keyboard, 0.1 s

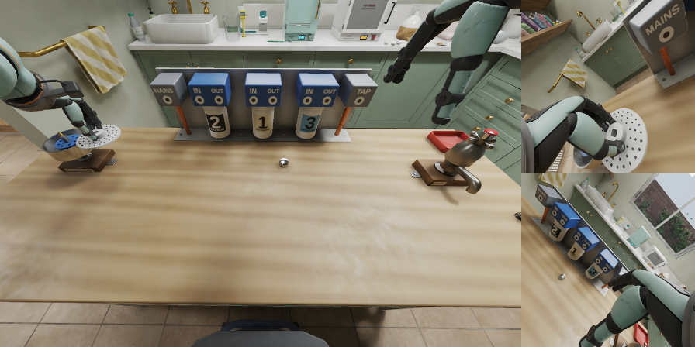R 183 96 208, 0 100 0, 0 0 100, 81, tips 13 -10 103, 18 89 104, 3 90 105. L -397 253 344, 1 100 0, 41 -1 -91, 25, tips 13 -18 104, 19 -56 105, 4 -55 105. Camera 1222, 0 77 64, 100 0 0

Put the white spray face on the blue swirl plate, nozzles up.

L> a21 r4 w4 q3 x15
